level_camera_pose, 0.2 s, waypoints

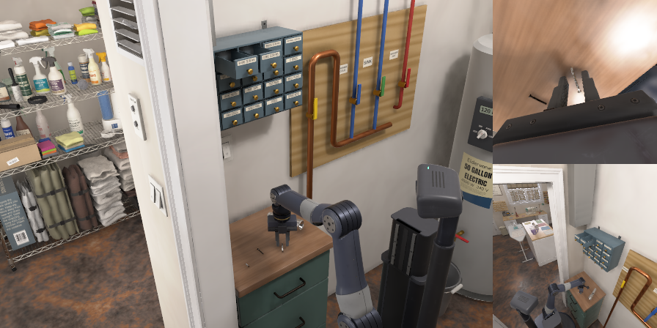R 83 1105 1343, 0 100 -1, 100 0 -3, 26. Camera 1126, -3 48 88, 100 5 0
R521776586500600499600500497026

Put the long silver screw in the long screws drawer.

R521779586500600499600500497026
